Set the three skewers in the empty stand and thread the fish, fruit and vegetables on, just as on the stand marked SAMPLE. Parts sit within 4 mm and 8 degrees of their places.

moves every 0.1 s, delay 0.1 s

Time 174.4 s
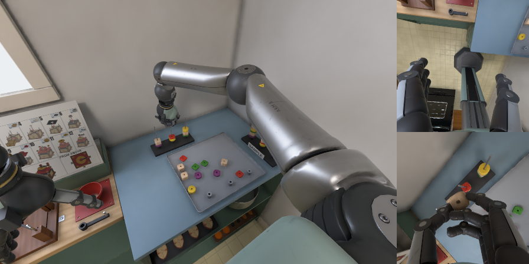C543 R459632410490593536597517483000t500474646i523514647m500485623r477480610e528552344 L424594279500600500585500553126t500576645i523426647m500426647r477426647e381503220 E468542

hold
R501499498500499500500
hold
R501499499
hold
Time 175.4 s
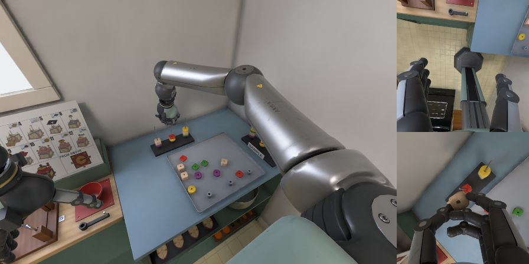C543 R459632413489593535597517484000t500474646i523514647m500485623r477480610e524553344 L423594279500600500585500553126t500576645i523426647m500426647r477426647e381503220 E468542

R501499511
R501500506
R501502502
R501504500
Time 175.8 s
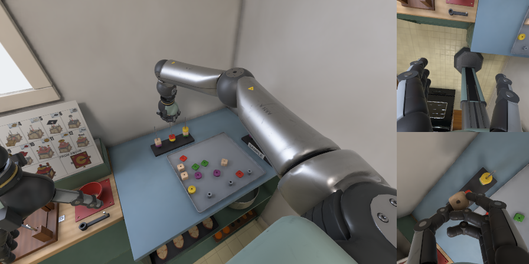C544 R459632418489593535597517484000t500474646i523514647m500485623r477480610e521553343 L424594279500600500585500553126t500576645i523426647m500426647r477426647e381503219 E468542

R501505498
R501506498
R501509498
R501513498
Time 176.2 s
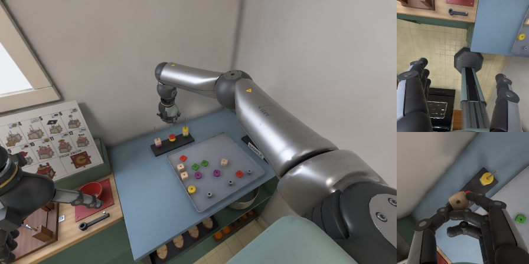C543 R459636418489593536597517484000t500474646i523514647m500485623r477480610e520555343 L424594279500600500585500553126t500576645i523426647m500426647r477426647e381503219 E468542

R501521498
R502530498
R501535498
R501534498
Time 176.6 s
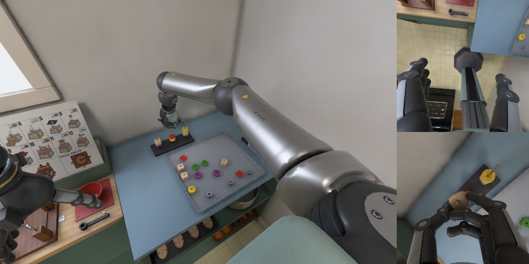C543 R459645418490593536597517484000t500474646i523514647m500485623r477480610e519560343 L424594279500600500585500553126t500576645i523426647m500426647r477426647e381503220 E468542

R502531497
R503525498
R503517498
R503509497
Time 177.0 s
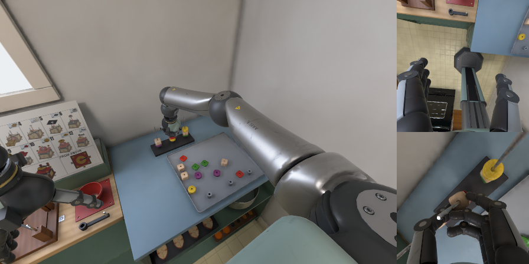C544 R460659418489593536597517484000t500474646i523514647m500485623r477480610e517568341 L424594279500600500585500553126t500576645i523426647m500426647r477426647e381503219 E468542

R503502498
R502500498
hold
hold
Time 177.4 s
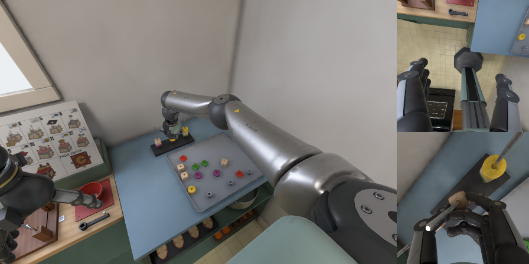C543 R460662418489593536597517484000t500474646i523514647m500485623r477480610e517570341 L424594279500600500585500553126t500576645i523426647m500426647r477426647e381503220 E468542

hold
hold
R502499498
R503498498
hold
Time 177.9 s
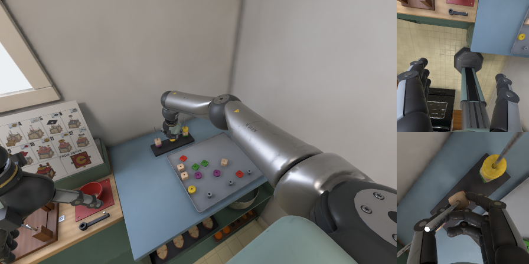C543 R460662418489593536597517484000t500474646i523514647m500485623r477480610e517570341 L424594279500600500585500553126t500576645i523426647m500426647r477426647e381503220 E468542

hold
hold
Rt500494501i500499499
Rt500493501i500500499
Rt500492501
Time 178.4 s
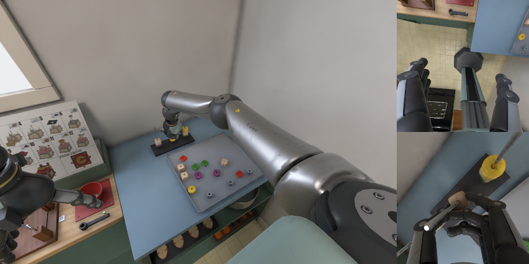C543 R460661418489593536597517484000t500471647i523513647m500485623r477480610e517570341 L424594279500600500585500553126t500576645i523426647m500426647r477426647e381503220 E468542

Rt500494500i500500499
Ri500499500
Rt500498499
Rt500498499
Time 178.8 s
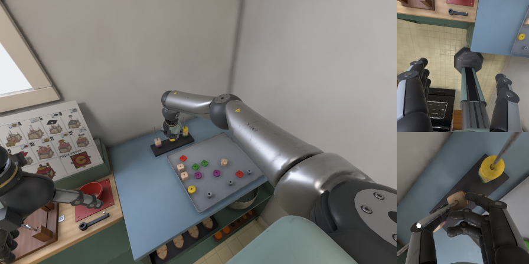C544 R460661418489593536597517484003t500465647i523513646m500485623r477480610e517570341 L424594279500600500585500553126t500576645i523426647m500426647r477426647e381503219 E468542

Rt500498499
R501499498t500497499
Rt500497499
Rt500496499
R501499498
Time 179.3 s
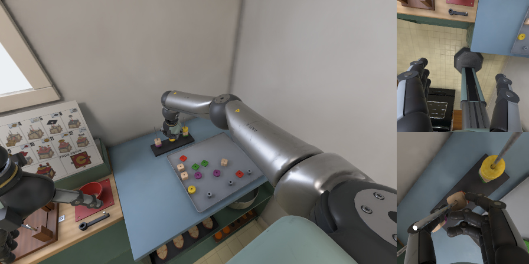C543 R460661418489593536597517484006t500462645i523513646m500485623r477480610e517570341 L424594279500600500585500553126t500576645i523426647m500426647r477426647e381503219 E468542

R501499497
R504496493
R507492489
R511491485500502500500
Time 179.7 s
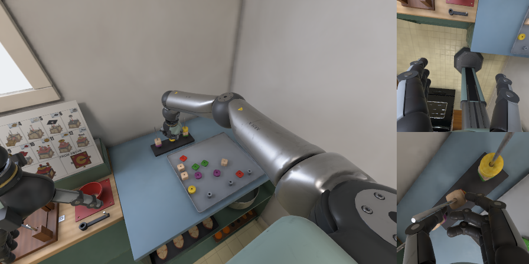C544 R461661416490593536597517484008t500459645i523513646m500485623r477480610e519569342 L424594279501600500585500553126t500576645i523426647m500426647r477426647e381503219 E468542

R515493480500504501500
R521496475500508500500
R526499472500513500500
R525501473500516500500
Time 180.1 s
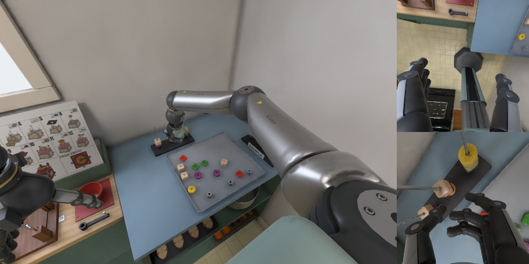C544 R468659407493593537595517475008t500459645i523513646m500485623r477480610e532566345 L423594279500600500585500553126t500576645i523426647m500426647r477426647e381503219 E468542

R523503476500517500500
R520503478500517500500
R520503480499517499500
R519503481499517499500
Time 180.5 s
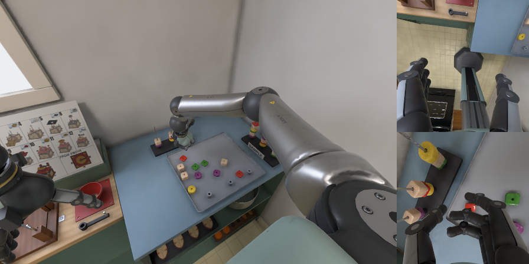C543 R480661396503593537584518449008t500459645i523513646m500485623r477480610e542568346 L423594279500600500585500553126t500576645i523426647m500426647r477426647e381503220 E468542

R519503481500516499500
R519504480500516500500e501501500
R520504480500517500500e499492501
R522505479500517500500e497490501
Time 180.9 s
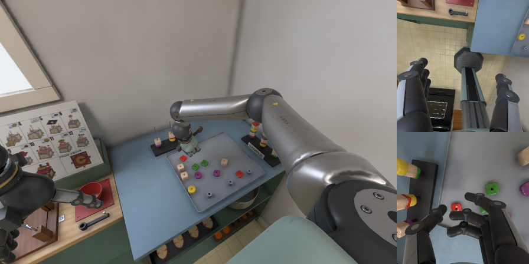C543 R488663388512593535568518429008t500459645i523513646m500485623r477480610e544567346 L423594279500600500585500553126t500576645i523426647m500426647r477426647e381503220 E468542

R522506478500516499500e499490501
R522507480500514499500e501491501
R519506483499511500500e500494500
R513506488499506500500e500497500
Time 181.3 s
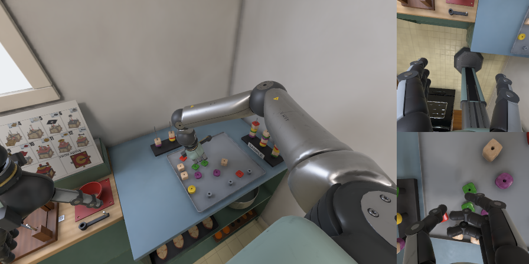C543 R498666380520593532552518417008t500459645i523513646m500485623r477480610e546563346 L423595279500600500585500553126t500576645i523426647m500426647r477426647e381503220 E468542

R508507492500503500500e496499500
R503505496
R500502498
hold
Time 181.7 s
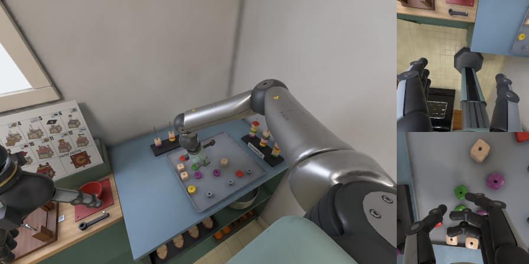C543 R500668378520593531550518415008t500459645i523513646m500485623r477480610e546562346 L423594279500600500585500553126t500576645i523426647m500426647r477426647e381503220 E468542

R501500499
hold
hold
R500499499
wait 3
R500499499
R499499499
hold
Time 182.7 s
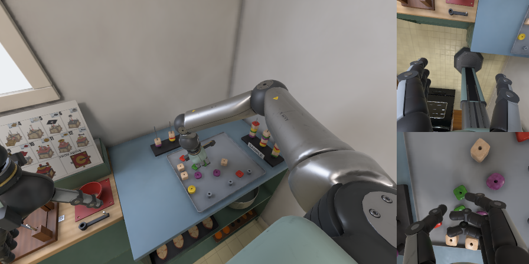C543 R500669378520593531550518415008t500459645i523513646m500485623r477480610e546562346 L423594279500600500585500553126t500576645i523426647m500426647r477426647e381503220 E468542

hold
hold
R504504502
R507510504
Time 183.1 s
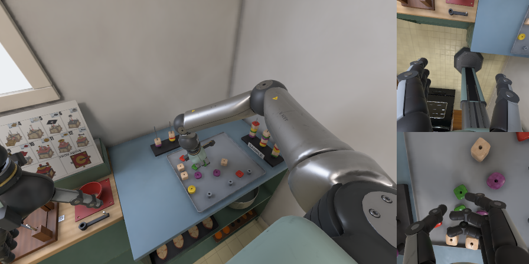C543 R499669378520593531550518415008t500459645i523513646m500485623r477480610e545562346 L423594279500600500585500553126t500576645i523426647m500426647r477426647e381503220 E468542

R509517505
R509520504
R505518502
R502514500
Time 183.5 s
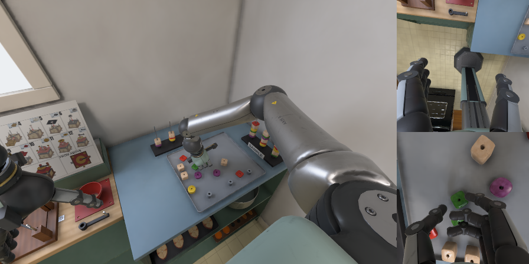C543 R503678381521593531550517415008t500459645i523513646m500485623r477480610e546567346 L423594279500600500585500553126t500576645i523426647m500426647r477426647e381503219 E468542

R500508499
R500504498
R500501499500500500500
Ri500501501
